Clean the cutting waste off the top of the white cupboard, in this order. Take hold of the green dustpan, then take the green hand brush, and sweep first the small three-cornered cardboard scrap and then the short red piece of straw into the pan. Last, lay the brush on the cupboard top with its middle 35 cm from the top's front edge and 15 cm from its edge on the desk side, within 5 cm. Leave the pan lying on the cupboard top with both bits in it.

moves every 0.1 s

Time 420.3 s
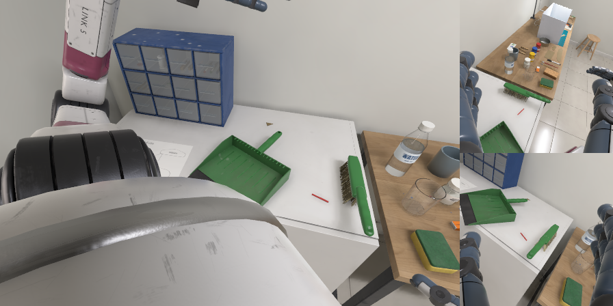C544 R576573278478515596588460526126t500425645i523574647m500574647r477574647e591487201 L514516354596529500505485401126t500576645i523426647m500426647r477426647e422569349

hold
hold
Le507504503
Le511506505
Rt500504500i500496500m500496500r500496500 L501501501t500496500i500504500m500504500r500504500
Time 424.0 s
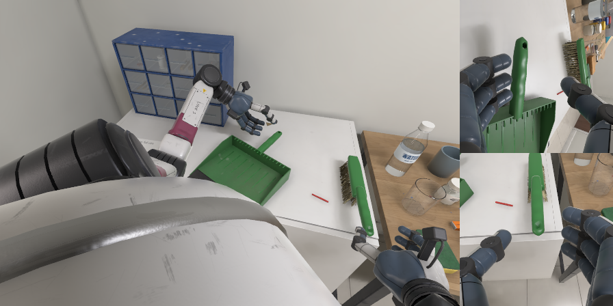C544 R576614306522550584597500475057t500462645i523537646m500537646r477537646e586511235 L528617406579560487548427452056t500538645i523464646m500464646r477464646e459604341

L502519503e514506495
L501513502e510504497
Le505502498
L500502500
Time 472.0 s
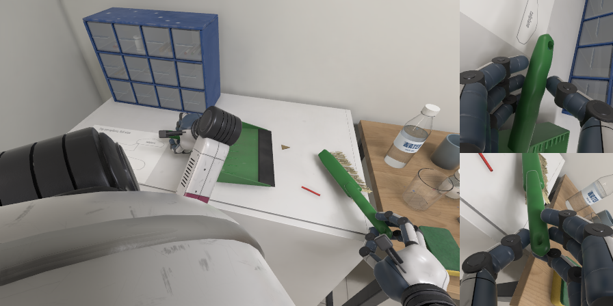C544 R575608308519539590572432514016t500486644i523514646m500520647r477500644e604571188 L462609383445558560496427568021t500520644i523482646m500481646r477488646e462626296

R503493505497502518500
R503494506497502517500
R503494506496501517500e503489501
R503494505496501518500e503489501
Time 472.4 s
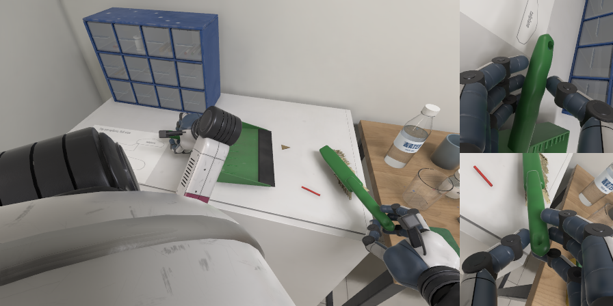C544 R576605310510547588587454515016t500486644i523514646m500520647r477500644e606566189 L462609383445559560496427568021t500520644i523482646m500481646r477488646e462626296

R503495505497502518500e503487501
R503497505497502518500m500482493r500498498e503487502
R502498505496501518500e502488503
R503498505496501518500e502488503
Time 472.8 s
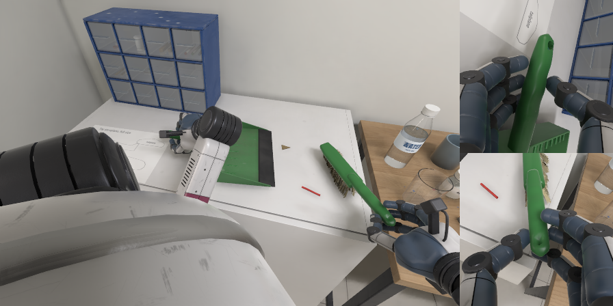C544 R577604312499552585597479514016t500486644i523514646m500520647r477500643e607561190 L462609383445558560496427568021t500520644i523482646m500481646r477488646e462626296

R504498506497501517500e502487504
R504497506500501516500e502492502
R504495507503502515500e500501499
R505492508508502512500e498513495
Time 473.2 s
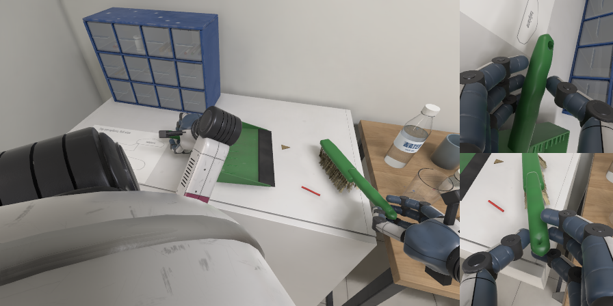C544 R578602315489549587599502511016t500486644i523514646m500520647r477499642e608559190 L462609383446559560496427568021t500520644i523482646m500481646r477488646e462626296

R506490510513501510500i500488494r500499500e495524492
R506491510514501509500r500497499e492532491
R506491509514502508500t500516493i500496499m500479492r500497499e490533492
R504492506512502506500e491527495
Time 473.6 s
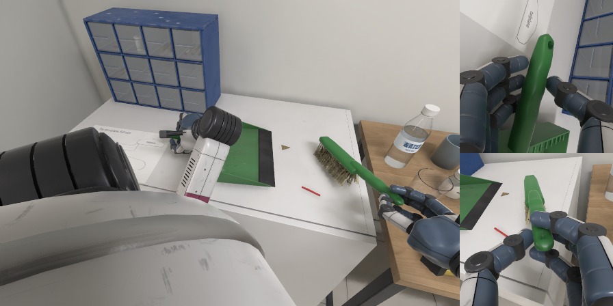C544 R581598320486530594599512511016t500489643i523503641m500523647r477497641e605570187 L462609383446559560496427568021t500519644i523482646m500481646r477488646e462626296

R503495504508501504500m500476491e493520497
R502498502504501502500e496512498
R500499501
R499500500501500500500
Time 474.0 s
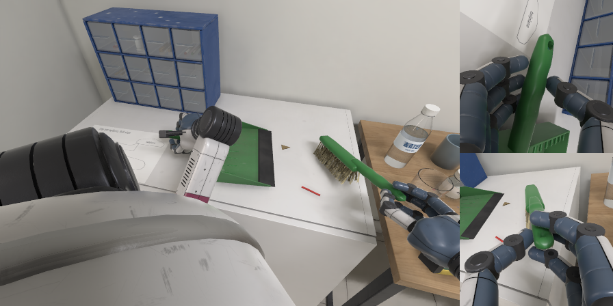C544 R581597320486525596598514510016t500489643i523503642m500523647r477496641e603575186 L462609383446559560496427568021t500519644i523482646m500481646r477488646e462626296

hold
hold
R497500501499501500500
R493499502498502500500
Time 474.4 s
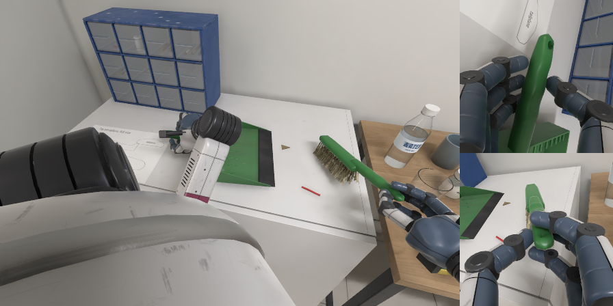C544 R580597321487525596599514510016t500489643i523503642m500523647r477496641e603576187 L462609383445558560496427568021t500519644i523482646m500481646r477488646e462626296

R486499504495504501500
R481499506492505501500
R476499507491506502500
R474499508492507502500
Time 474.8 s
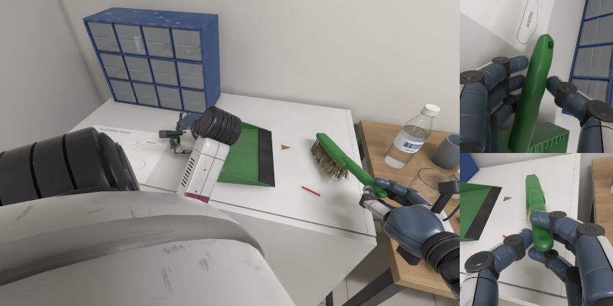C544 R572597323494536593599517500016t500489643i523503642m500523647r477496641e600579192 L462609383445558560496427568021t500520644i523482646m500481646r477488646e462626296

R473500509493508502500
R475501508495507503500
R480503506496505506500t500514494m500475490r500499500
R486506504496504509500
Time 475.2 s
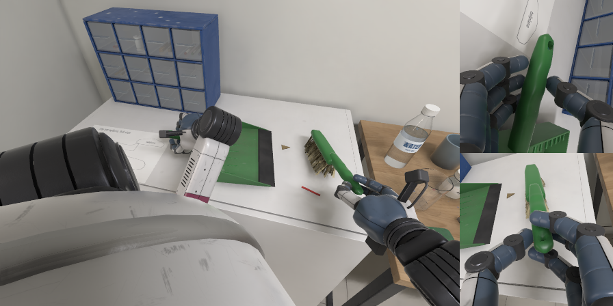C544 R563598326499543590597523490016t500489644i523503642m500523647r477495641e595584201 L462609383445559560496427568021t500519644i523482646m500481646r477488646e462626296

R493508503495502512500
R498510501494500514500
R501511499494499515500t500515493i500499500m500474490r500498500
R502512498495499516500
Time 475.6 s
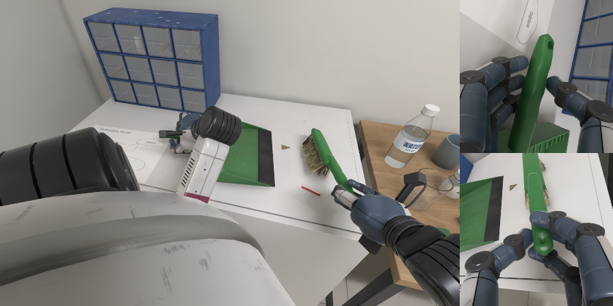C544 R562603326491548587590542486016t500489644i523502642m500522647r477496642e595584202 L462609383445558560496427568021t500519644i523482646m500481646r477488646e462626296

R502510499495499515500
R502509499495499513500m500473490r500496498e501498499
R501507499496499509500e500499500
R500505499497499506500r500494496e501498500
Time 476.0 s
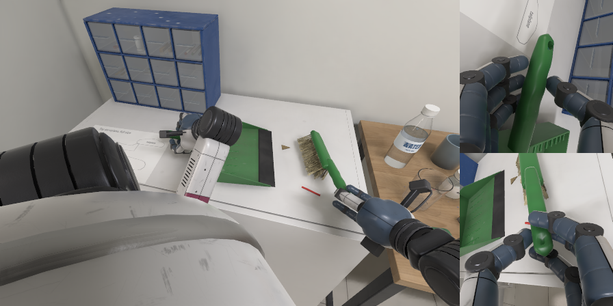C544 R562606326482550585582556485016t500489644i523501642m500522647r477496643e595584201 L462609383445558560496427568021t500519644i523482646m500481646r477488646e462626296

Re502497501
R500501500498500501500
hold
hold
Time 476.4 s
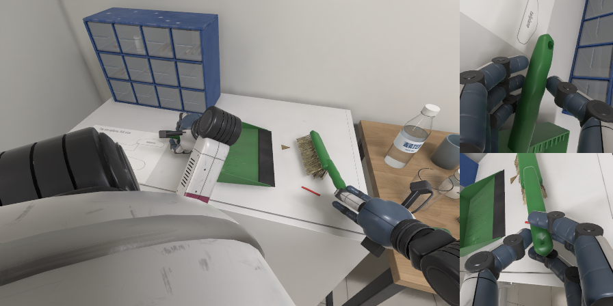C544 R562607326481550584581557484016t500488644i523501641m500522647r477496642e595584200 L462609383445559560496427568021t500519644i523482646m500481646r477488646e462626296

R492500501491495501500
R476500503485492501500
R426500508487493501500t500516493i500503502e484493543
R382501511494498500500e458519556
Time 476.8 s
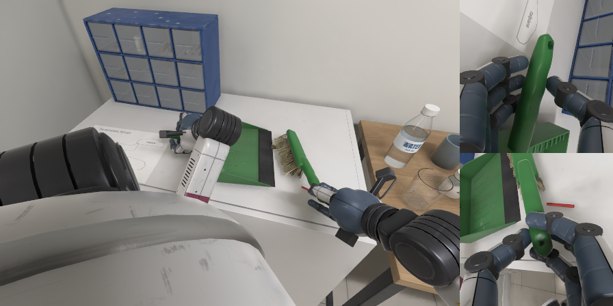C544 R541607328474559576581557484016t500487644i523498639m500522647r477498643e593580210 L462609383445558560496427568021t500519644i523482646m500481646r477488646e462626296

R387498510503504499500i500507505e447533547
R423493508510508498500i500511507m500474489e450534528
R461494504508506499500t500518492r500490494e469521513
Re489506506 L501499500
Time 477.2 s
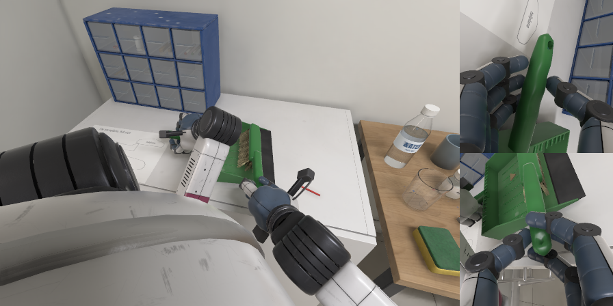C544 R513604331482551584581557483016t500487645i523499641m500522647r477494641e574593223 L462609383445558560496427568021t500520644i523482646m500481646r477488646e462626296

R498499501i500507504m500473489r500494497
hold
R500499499
R502497496501499497500 L500500500
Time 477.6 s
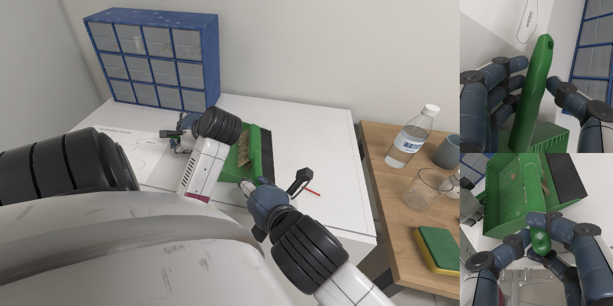C544 R513604331482551584581556483016t500487645i523499641m500521647r477494641e574593223 L462609383445558560496426568021t500520644i523482646m500481646r477488646e462626296

R504494492502499493500
R506490487504499489500
R508488484506498485500t500518492i500504503r500498499
R511487482507498484500i500501501r500500501
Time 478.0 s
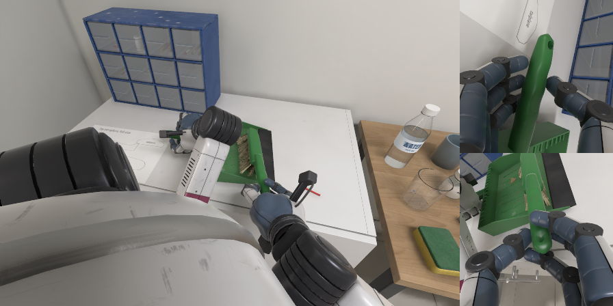C544 R517600325490547587590542488016t500488645i523503644m500522647r477490639e578591221 L462609384445558560496427568021t500520644i523482646m500481646r477488646e462626296

R515487484506499486500r500503502
R525492488504499491500i500498499
R536495493502500495500t500517493i500497498
R543497495501500498500e523490474
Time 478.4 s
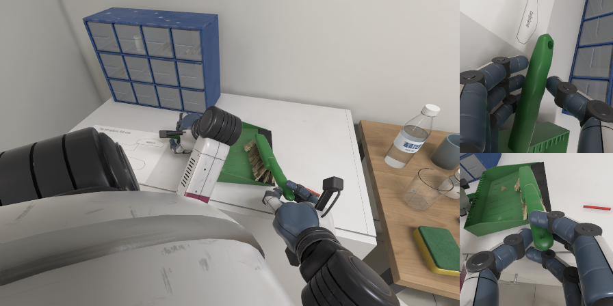C544 R529596320494544590595531491016t500488645i523501643m500522648r477493641e587586215 L462609384445558560496427568021t500520644i523482646m500481646r477488646e462626296

R545498496
R545498497
R544498497
R536499497
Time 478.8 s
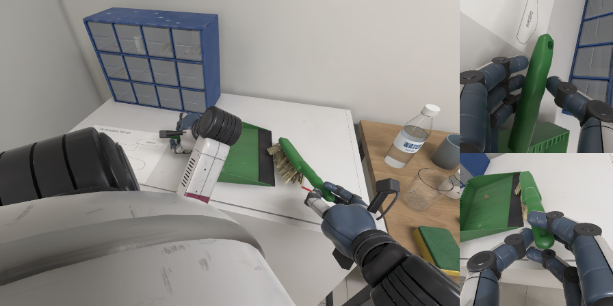C544 R548596319494544590595531491016t500489645i523500642m500522648r477493641e596580204 L462609384445558560496427568021t500520644i523482646m500481646r477488646e462626296

R525499498m500471488r500499500
R512499500
hold
hold
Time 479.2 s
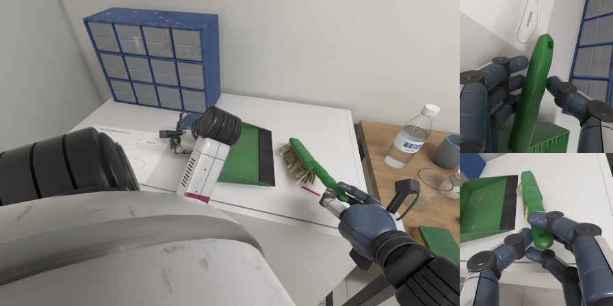C544 R552596319494544590595531491016t500489645i523500642m500522648r477492641e599577200 L462609384445558560496427568021t500520644i523482646m500481646r477488646e462626296

hold
R499500495501502498500
R499501489501503496500
R500503482501506493500e496514490
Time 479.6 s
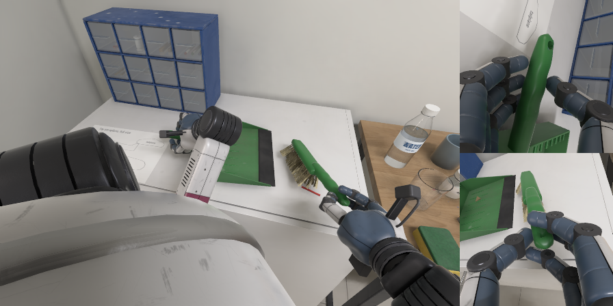C544 R552596316499543590595527488016t500489645i523500642m500522648r477492641e599579199 L462609384445558560496427568021t500520644i523482646m500481646r477488646e462626296

R501504476501508492500e495516488
R504502472501509493500e496515485 L501500499500502500500e503501497
R507502471500509494500e497512484 L504499499500504500500e507501493
R509502473500510497500 L507499500501507500500e510502488
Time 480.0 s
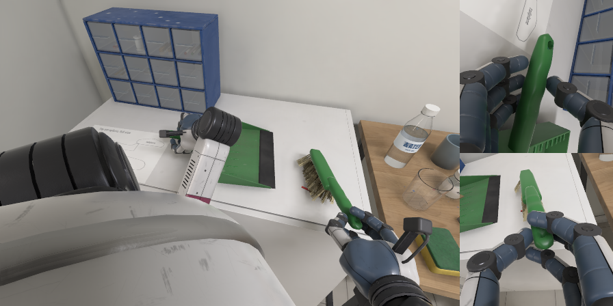C544 R554597304514542590595519476016t500489645i523500642m500522648r477492641e597585193 L463609383448559562499427568021t500520644i523482646m500481646r477489646e463626295

R511502475500510500500 L508499500501510500500e511502485
R511506477498508503500 L510500500500512500500e511502482
R510511479496505505500 L512500500500514500500e510501482
R507516482494503508500 L513500500501515500500e510501482
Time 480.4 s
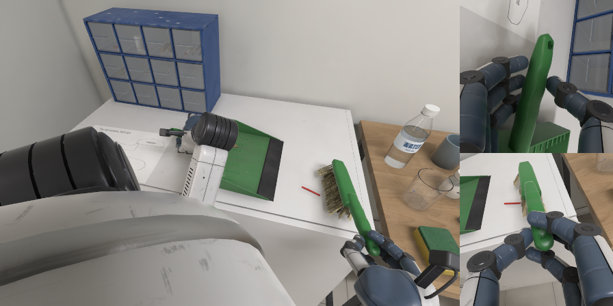C544 R559601294520546586591523466016t500489645i523500642m500522648r477492641e597587185 L468609384460559570511427567021t500519644i523482646m500481646r477489646e468627288

R504519486493501510500 L513500499501514500500e509501483
R502515491494500509500 L514499499501514500500e510500484
R502510494496500506500i500499500m500470487r500499500 L514499498501514499500e510499484
L514500498500513499500e509499486
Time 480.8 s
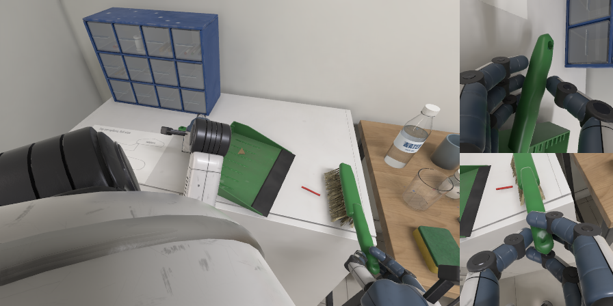C544 R560606291515554583588531464016t500488645i523499641m500522648r477493642e598587179 L474609384475558577524427563021t500519644i523482646m500481646r477489646e473627281

Rt500517492i500500501r500497499 L513500498500512500500e502499491
R500501500498500500500 L509500499501509500500
L505500499501505500500
L503500499500502500500
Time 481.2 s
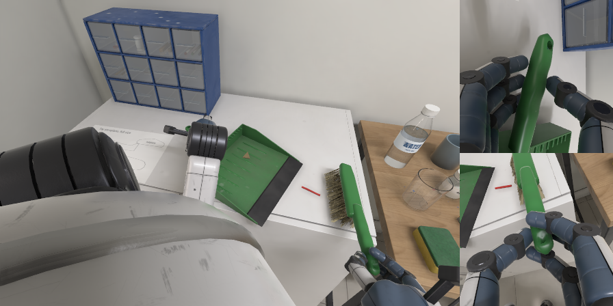C544 R560606291515554583588530464016t500488645i523499641m500522648r477493642e598587179 L478609383483558580531426560021t500519644i523482646m500481646r477489645e473627279

hold
Ri500502502r500496498
hold
hold
R498501500
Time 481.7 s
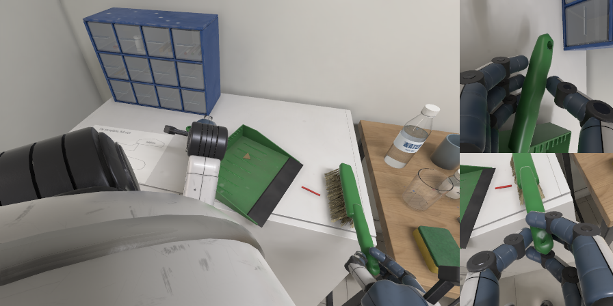C544 R560606291515554583588530464016t500488645i523499641m500522648r477492642e598587179 L478609383484558580531427560021t500519644i523482646m500481646r477489645e473627279

R495501501497499501500 L500499500499501500500
R486500504495498501500
R477500507493498501500 L500499501499500500500
R469500509493498502500i500504503m500470487r500496497
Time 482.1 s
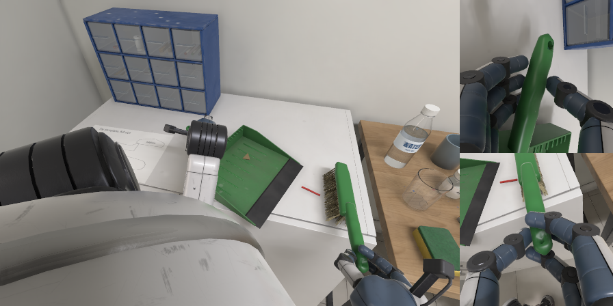C544 R554606292513557581589530465016t500488645i523498640m500522647r477493642e597587185 L478609383484559579532428561021t500519644i523482646m500481646r477489645e473627280

R466501510 L500500500
R463501510496499501500
R463500511i500507504e481510538
R463501512
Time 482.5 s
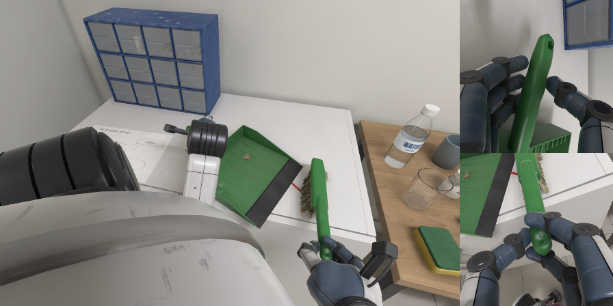C544 R539606296512559580589529464016t500488646i523497640m500522647r477493642e591591200 L478609383484559579532428561021t500519644i523482646m500481646r477489645e473627280

R463501513
R463499514
R464499515498500501500
R465498516500500500500
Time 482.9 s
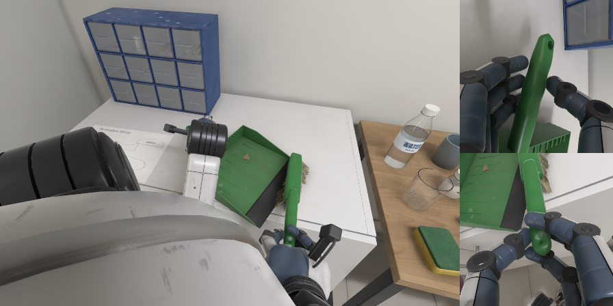C544 R524606302513559580589529464016t500488646i523497640m500522647r477491641e580594215 L478609383484559579532428561021t500519644i523482646m500481646r477489645e473627280

R467498516502500500500t500519491i500508505m500470487r500498498e473506525 L500500500
R475498513503500500500
R484499509502500500500
R492500505
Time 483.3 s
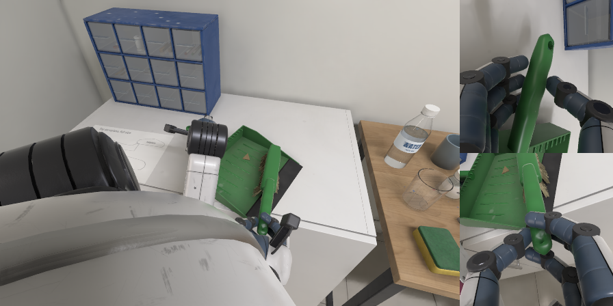C544 R513605308515554583589530465016t500488646i523498641m500522647r477491640e571596223 L478609383484559579532428561021t500519644i523482646m500481646r477489645e473627280

hold
R500500501499500501500
hold
hold
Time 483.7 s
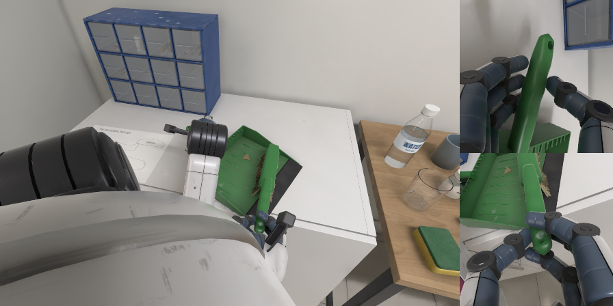C544 R512604308515554583588530464016t500488646i523498641m500522647r477491640e570596224 L478609383484560579532428561021t500519644i523482646m500481646r477489645e473627280

R501501500
hold
L501499499
hold
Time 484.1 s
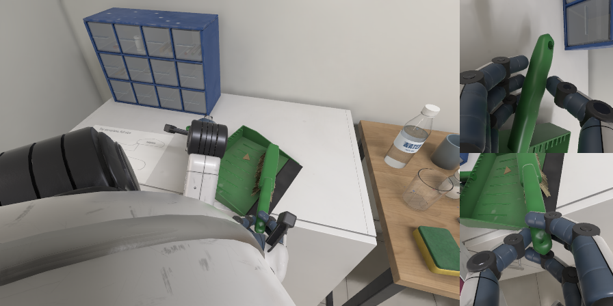C544 R512604308515554583588530464016t500488646i523498641m500521647r477491640e571596224 L478609383484559579532428561021t500519644i523482646m500481646r477489645e473627280

L501500500
hold
hold
R504498501500499500500i500508505 L500500499
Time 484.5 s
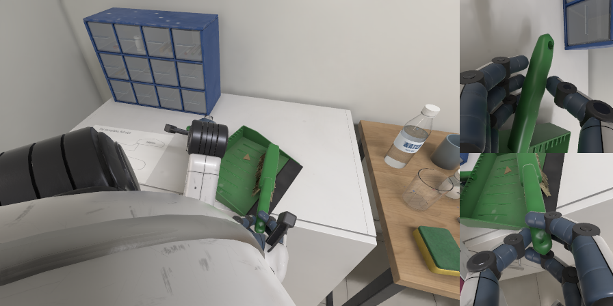C544 R512605308515554583588530464016t500488646i523498641m500521647r477491640e571596224 L478609383484560579532428561021t500519644i523482646m500481646r477489645e473627280

R509495502501499499500 L500501500500500499500
R516490503504498499500 L500503500499500498500
R521487504506498499500 L499504500
R524486504506497499500i500505503r500500501 L499504500499500499500
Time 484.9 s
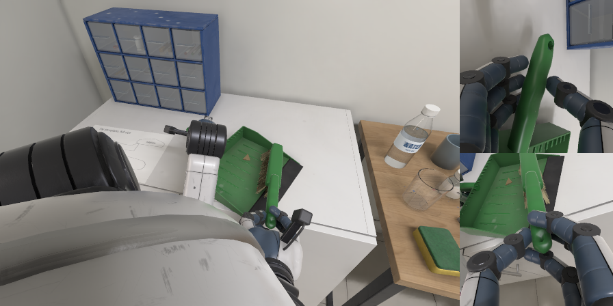C544 R518601309514549586590531468016t500488646i523501643m500521647r477490639e576593220 L478610383484561578531428562021t500519644i523482646m500481646r477489645e473627279

R523486504506497499500i500502501r500502502
R519489503506498499500i500499499m500471487 L500501500500500499500
R512493502505499499500
R506496501
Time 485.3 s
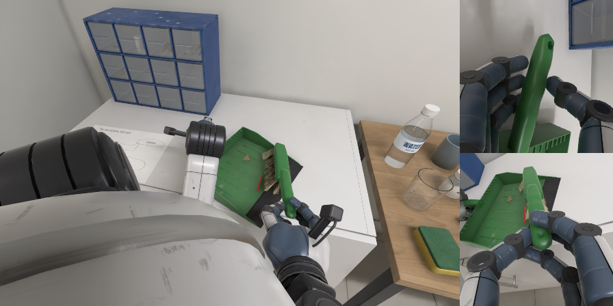C544 R526596311512542590591532473016t500488646i523502644m500521647r477492641e583590215 L478611383485561578530428563021t500519644i523482646m500481646r477489645e473627279

Rt500518492i500497498
hold
hold
R506500496e504502492
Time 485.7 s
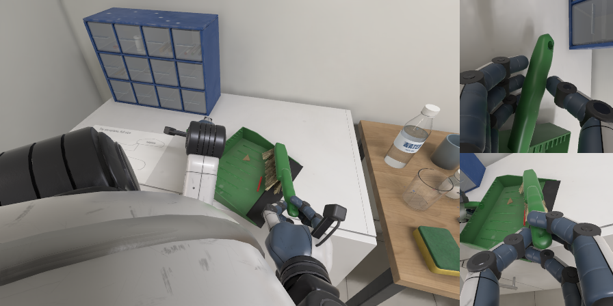C544 R527596311511542590591532474016t500488646i523500642m500521647r477492641e584590215 L478611383485561578530428563021t500519644i523482646m500481646r477489645e473627279

R514500491501499499500e511500483
R524500484501498498500e520496471
R532501479501497498500
R537501476501497498500
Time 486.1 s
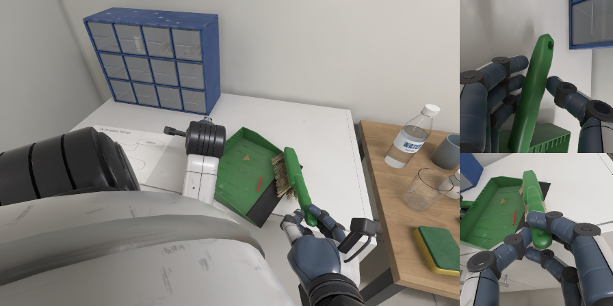C544 R536596305510541591592530477016t500488646i523499642m500521647r477492641e591588203 L478611383485561578530428563021t500519644i523482646m500481646r477489645e473627279

R538500475502497498500
R538500477502497498500
R538501482502497497500e516485454
R538502494502497494500e511485466
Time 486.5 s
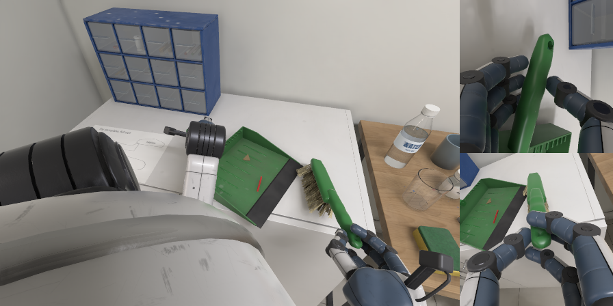C544 R552596296507538592594528482016t500487646i523499642m500521647r477492641e601581183 L478611383485561578530428562021t500519644i523482646m500481646r477489645e473627279

R537502507502497492500e508485481 L500500501
R533502520503497492500 L499500506
R527503530503497494500 L498500510
R522503539502497495500 L498499514e508499512
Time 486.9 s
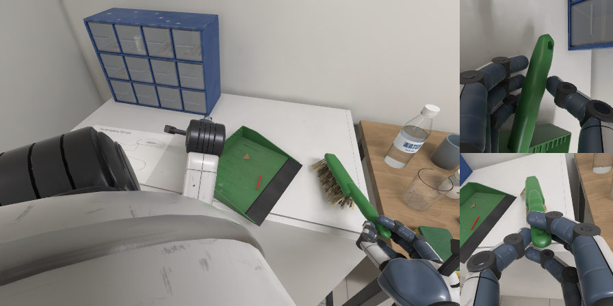C544 R566597303506534594597518487016t500487646i523499642m500521647r477492641e603576180 L477611386485561578530428563020t500519644i523482646m500481646r477489645e473627281

R518503544502497496500 L497499516e515498511
R516503546503496497500 L497500516e512498512
R516503546502496497500 L498500516e504499514
R514503546502497498500t500519491 L497500517
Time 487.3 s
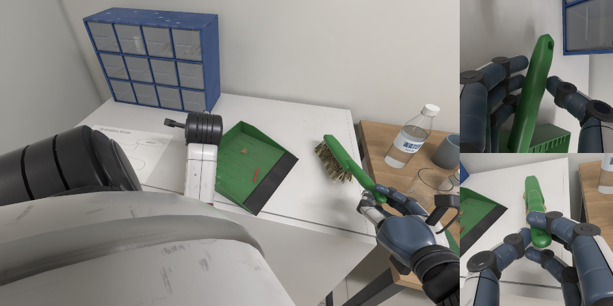C544 R573598322502531595599514493016t500487646i523499642m500521647r477492641e603572194 L476611392485561578530428563021t500519644i523482646m500481646r477489645e477626287

R510502547502497498500 L497500517
R504504546502496498500 L497499516
R499504545502496498500 L498499515
R496505545501497498500 L498500512
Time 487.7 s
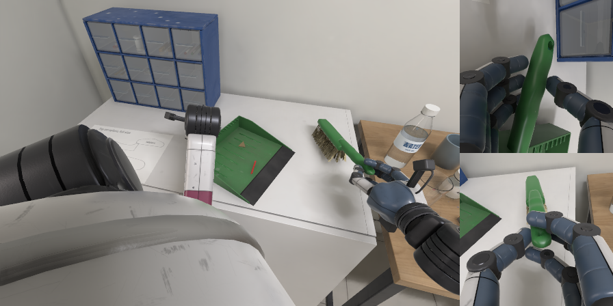C544 R576600342497529596599511499016t500487646i523499642m500521647r477492641e598570210 L475611399485561577530428563020t500519644i523482646m500481646r477489645e477625293

R494504545501497499500 L499499508
R494504543501497499500
R493506540501497499500
R493507533501498499500
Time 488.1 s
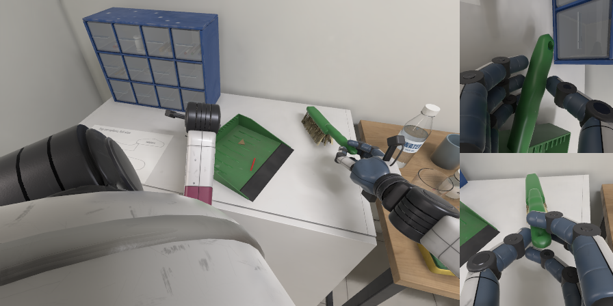C544 R574602360493527596599509505016t500487646i523499642m500521647r477492641e588567227 L475611402485561578530428563021t500519644i523482646m500481646r477489645e477625295

R493508525501499499500
R493509518
R493509513501499500500
R495507509
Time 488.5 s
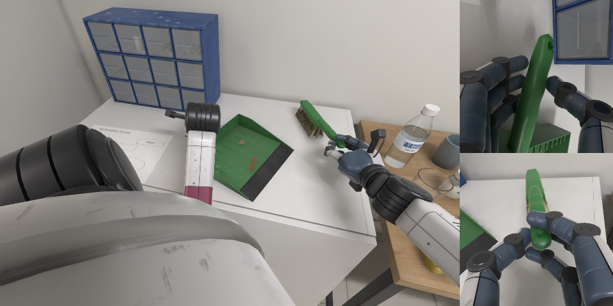C544 R572606369491526596599508507016t500487646i523499642m500521647r477492641e579569236 L475611401485561578530428563020t500519644i523482646m500481646r477489645e477625295

R497504506
R498502503
R499501501
hold
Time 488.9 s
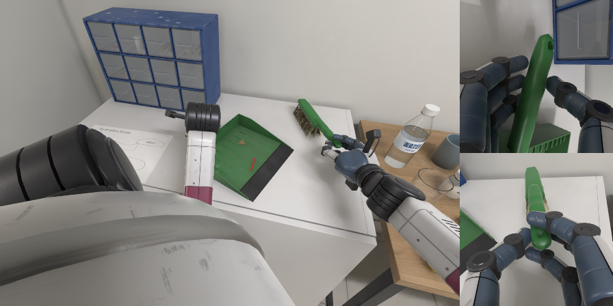C544 R571607370491526596599508507016t500487646i523499642m500521647r477492641e577570238 L475611401485561578530428563021t500519644i523482646m500481646r477489645e477625295

hold
Ri500510503m500472488r500507501
Ri500509502r500506500
Ri500509502r500506500
Ri500509502r500508501
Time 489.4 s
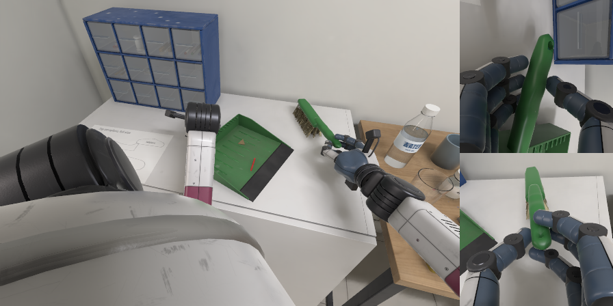C544 R571607370491526596599508507016t500488646i523507644m500521647r477497641e577570238 L475611401485561578530428563021t500519644i523482646m500481646r477489645e477625295

Ri500510502r500509502
Ri500510502r500509503
Ri500511502r500510503
hold
